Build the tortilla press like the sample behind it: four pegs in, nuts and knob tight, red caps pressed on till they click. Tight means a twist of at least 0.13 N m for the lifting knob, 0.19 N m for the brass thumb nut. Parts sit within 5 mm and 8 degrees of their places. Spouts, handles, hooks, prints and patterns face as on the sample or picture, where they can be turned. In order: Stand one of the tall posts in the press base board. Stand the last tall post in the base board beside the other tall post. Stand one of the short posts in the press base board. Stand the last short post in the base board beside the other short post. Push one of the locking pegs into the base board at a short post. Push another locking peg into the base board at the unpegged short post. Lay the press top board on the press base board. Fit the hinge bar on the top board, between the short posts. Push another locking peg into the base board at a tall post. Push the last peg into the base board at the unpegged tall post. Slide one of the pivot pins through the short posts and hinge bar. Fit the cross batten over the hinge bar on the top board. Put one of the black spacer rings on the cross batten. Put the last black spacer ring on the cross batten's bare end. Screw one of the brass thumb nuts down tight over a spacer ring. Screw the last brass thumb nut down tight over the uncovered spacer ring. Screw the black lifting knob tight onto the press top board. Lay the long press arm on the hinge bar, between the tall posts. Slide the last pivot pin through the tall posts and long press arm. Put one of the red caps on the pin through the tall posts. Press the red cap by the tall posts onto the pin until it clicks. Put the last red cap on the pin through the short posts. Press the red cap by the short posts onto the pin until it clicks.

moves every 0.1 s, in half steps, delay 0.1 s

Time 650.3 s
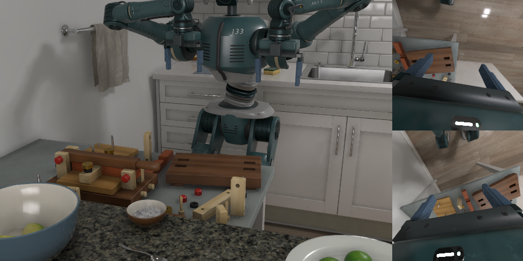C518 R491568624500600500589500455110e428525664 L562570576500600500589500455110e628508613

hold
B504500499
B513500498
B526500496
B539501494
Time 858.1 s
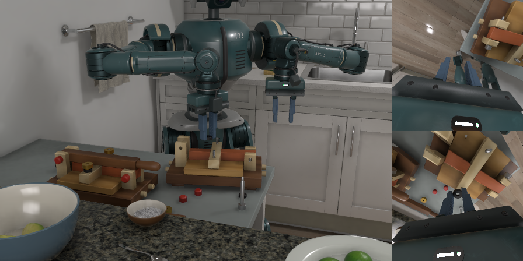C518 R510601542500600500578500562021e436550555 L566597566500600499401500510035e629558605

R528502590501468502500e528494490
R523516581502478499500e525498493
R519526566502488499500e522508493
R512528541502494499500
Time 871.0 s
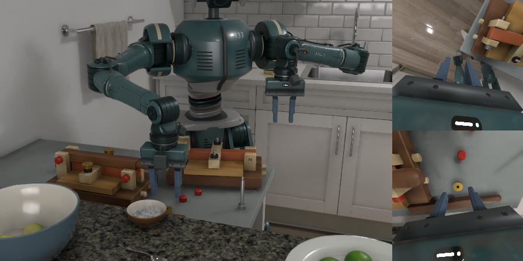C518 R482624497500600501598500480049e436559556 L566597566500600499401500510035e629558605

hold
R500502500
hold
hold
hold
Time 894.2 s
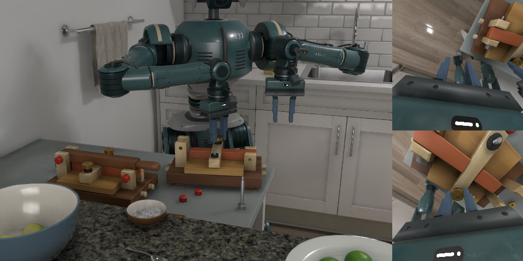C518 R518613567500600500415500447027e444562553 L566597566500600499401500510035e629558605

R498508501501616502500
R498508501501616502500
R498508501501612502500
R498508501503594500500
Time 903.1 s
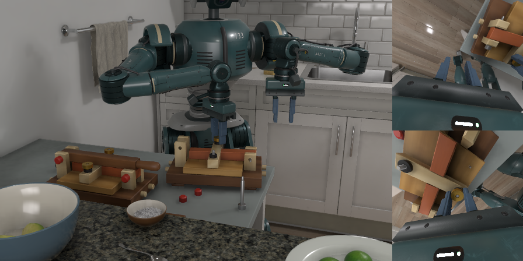C518 R518614567500600500445500584027e444567554 L567597566500600499401500510035e629558605

hold
hold
hold
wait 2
R499472498
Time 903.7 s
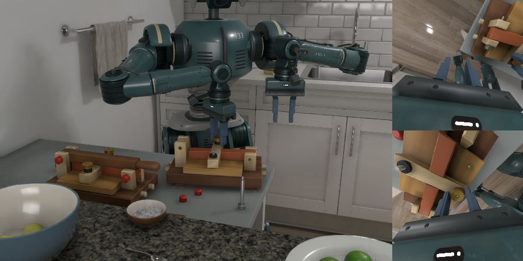C518 R518614567500600501446499584035e444567554 L567597566500600499401500510035e629558605

R494446499499496498514
R466436499499482498500
R430444499500464500500
R412462498500442500500
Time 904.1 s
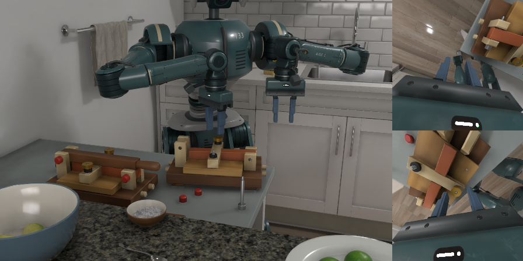C518 R514604567500600500439500579048e442563554 L567597566500600499401500510035e629558605

R409482498500426500500
R410494499500418500500
R410498499498414501500e408486558
R412502498498414501500
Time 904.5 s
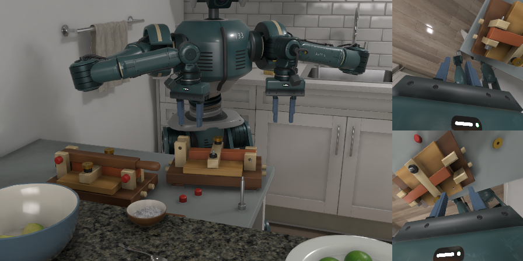C518 R494600567501600500407501537049e422560562 L567597566500600499401500510035e629558605

R412506498500414500500
R412512498501414502500
R415516499498414501500
R418526499498414501500
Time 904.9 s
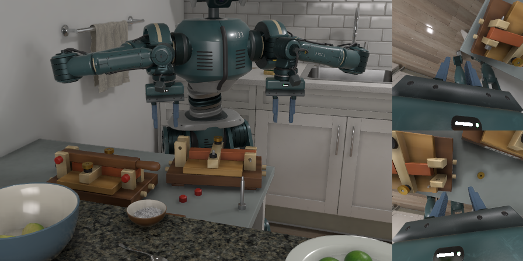C518 R476602566500600500403500476049e404557578 L567597566500600499401500510035e629558605

R420536499500414500500
R429552497500414500500
R440564499500420500500
R457574501498438501500
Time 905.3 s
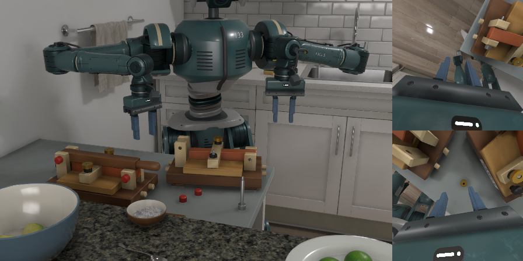C518 R460611566501600500434500425049e392554597 L567597566500600499401500510035e629558605

R472574500498460501500
R487556500500482500500
R496536498500494500500
R500518500
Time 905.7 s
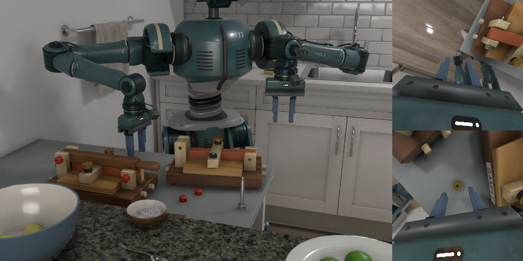C518 R455624566500600500455500411049e390553602 L567597566500600499401500510035e629558605

R500508500
hold
hold
hold
R501512502
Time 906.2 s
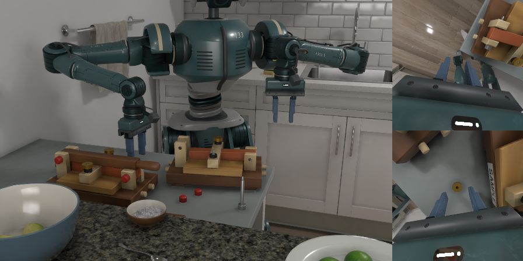C518 R455626566500600499455500411049e390554602 L567597566500600499401500510035e629558605

R501524502
R501534502
R500538500
R500532500
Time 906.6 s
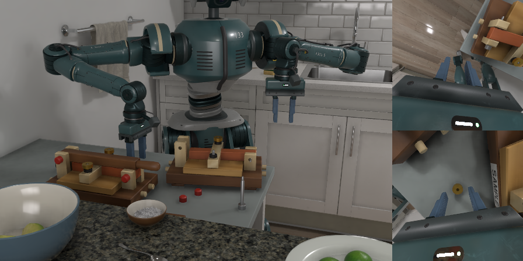C518 R455630566500600500455500411049e391555600 L567597566500600499401500510035e629558605

R500520500
R500512500
R500508500
R500506500
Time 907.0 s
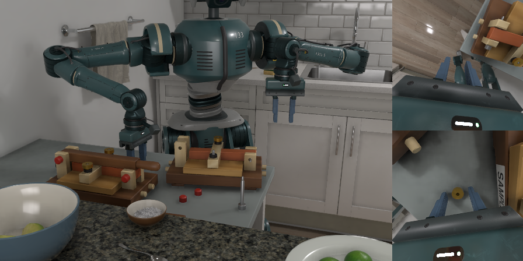C518 R455635566500600499455500411049e391556599 L567597566500600499401500510035e629558605

hold
R500502500501500502500
R500500500501500502460
R500500500500500500460
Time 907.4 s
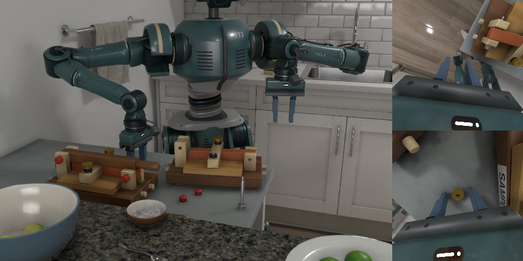C518 R455636566500600500455500411049e391557599 L567597566500600499401500510035e629558605

R500500500500500500460
R500500500500500500460
hold
hold
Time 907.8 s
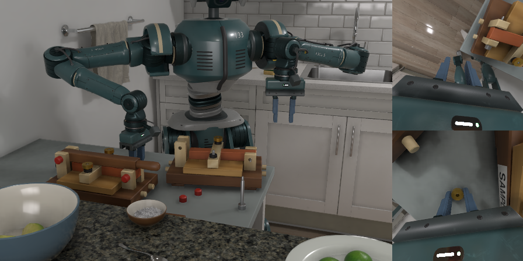C518 R455636566500600500455500411028e392557599 L567597566500600499401500510035e629558605

hold
hold
R500474500
R502446499500496500500
R509424495500478500500
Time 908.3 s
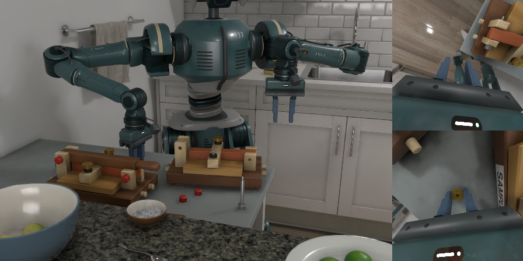C518 R455631566500600500456500410027e391555600 L567597566500600499401500510035e629558605

R517416492500456500500
R526424487500434500500
R532438485500422500500
R538450483502416499500
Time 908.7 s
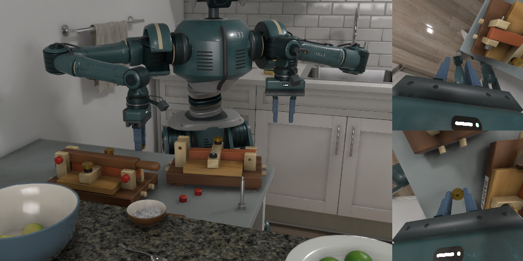C518 R459616564500600499490499400027e391554599 L567597566500600499401500510035e629558605

R541458481502414499500e526508449
R545466480500414500500e535506441
R548470477500414500500
R550476476500414500500
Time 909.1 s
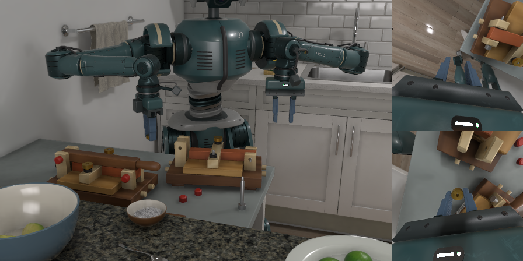C518 R468608560500600500550500413027e396556589 L567597566500600499401500510035e629558605

R551478475500416500500
R553482476500416500500
R554484475499414498500
R554488475499414498500e547498453
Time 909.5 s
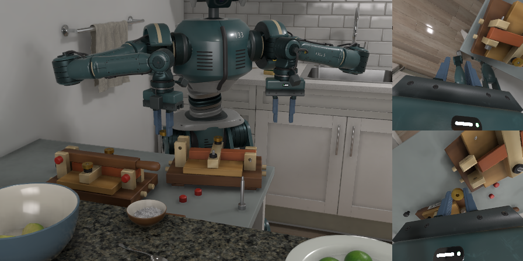C518 R480603554500600500594500466027e408559574 L567597566500600499401500510035e629558605

R555490472499414498500
R556490474500414500500
R554492475500414500500
R554492475500414500500
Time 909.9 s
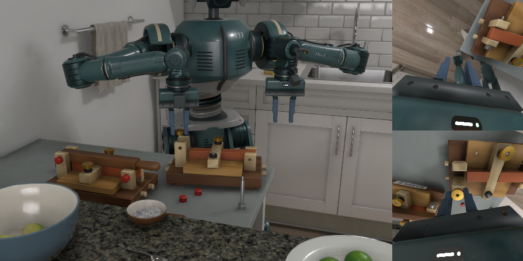C518 R492601549500600500596500528027e419559564 L567597566500600499401500510035e629558605

R556494474499416498500
R559498471499416498500
R563504470499420498500
R563514470498436501500
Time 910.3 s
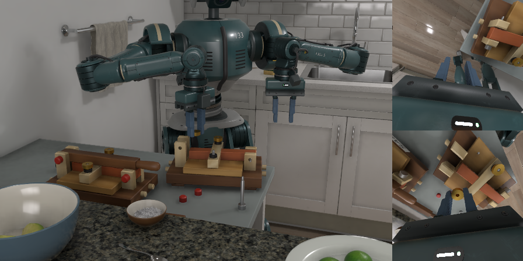C518 R503600544500600500568499573027e428559559 L567597566500600499401500510035e629558605

R559524474497458500500
R538528483499478498500
R517528492
R505518496
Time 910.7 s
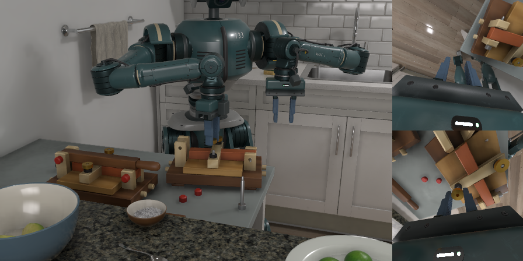C518 R513605539500600500546500589027e439561555 L567597566500600499401500510035e629558605

hold
hold
hold
R501502502
R501504502
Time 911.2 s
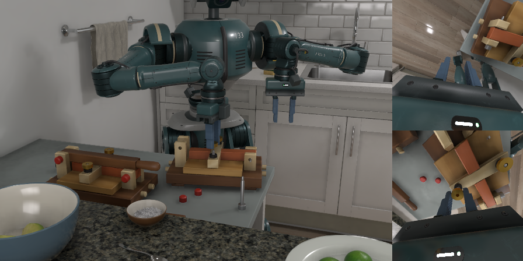C518 R513607539501600500546500589027e440562555 L567597566500600499401500510035e629558605

R501508502501500502500
R501512502
R500516500
R500516500
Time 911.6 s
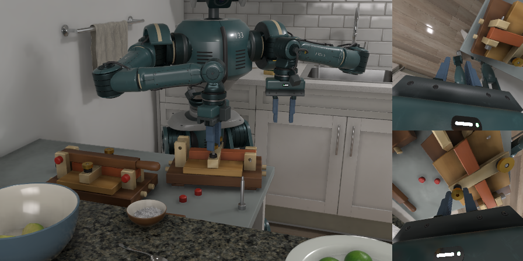C518 R513609539500600500546500589027e440563555 L567597566500600499401500510035e629558605

R500512500
R500506500
R500504500
hold
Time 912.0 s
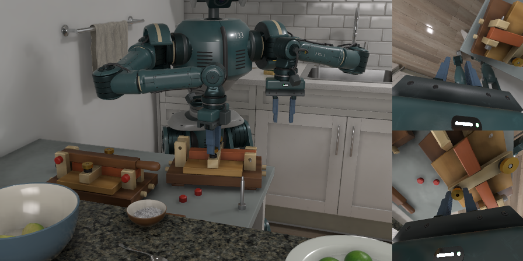C518 R513611539500600500546500589027e440564555 L567597566500600499401500510035e629558605

hold
hold
R500500500500536500500
R500502500498574501500
R500504500498600501500
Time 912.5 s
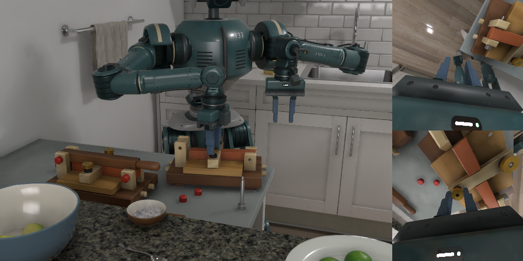C518 R513611539500600500554500584027e440565555 L567597566500600499401500510035e629558605

R500502500500612500500
R498502501500618500500
R500504500500620500500
R500504500500620500500
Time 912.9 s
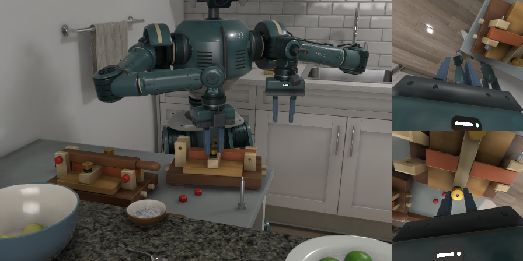C518 R513612539500600500598500522027e440566555 L567597566500600499401500510035e629558605

R500504500500620500500
R500504500500620500500
R500504500500620500500
R500504500500620500500
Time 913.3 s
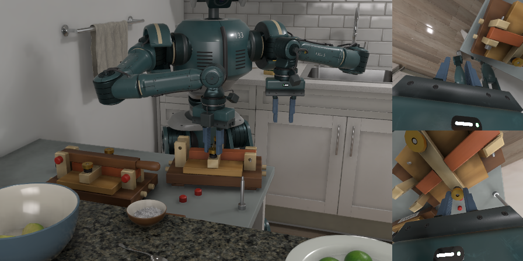C518 R513612539500600500579500439027e440568555 L567597566500600499401500510035e629558605

R500504500500620500500
R500504500500620500500
R502506499501620502500
R502506499501620502500
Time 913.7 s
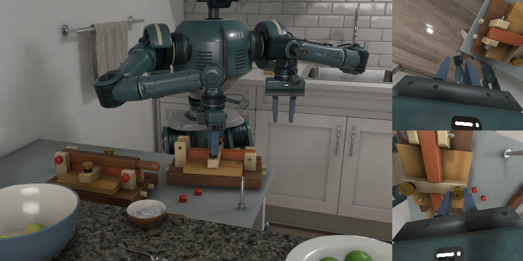C518 R513612539500600500494500400027e441571556 L567597566500600499401500510035e629558605

R500506500500620500500e499494498
R500506500500620500500e493484498
R499506498500620500500
R499506498500620500500
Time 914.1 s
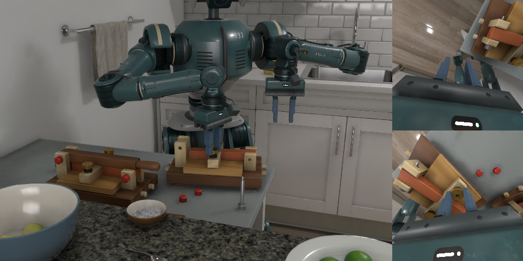C518 R513612539500600500420500440027e441570556 L567597566500600499401500510035e629558605

R499506498500620500500
R499506498500620500500e503504500
R499506498500620500500e499492498
R499506498500620500500
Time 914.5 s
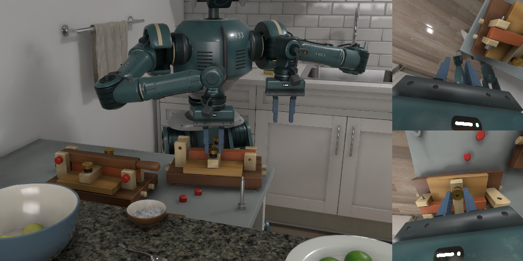C518 R513612539500600500402500522027e441571556 L567597566500600499401500510035e629558605

R499508498500620500500
R499508498500620500500
R499508498500616500500
R499508498500596500500
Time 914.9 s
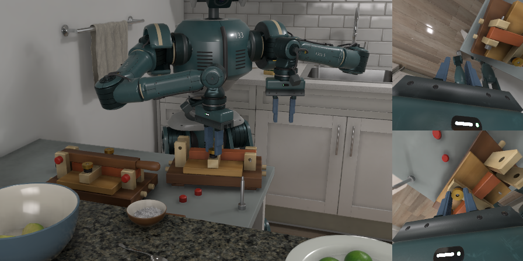C518 R513612539500600500444500583027e441572556 L567597566500600499401500510035e629558605

R497508500500570500500
R497508500500538500500
R497508500501514502500
hold
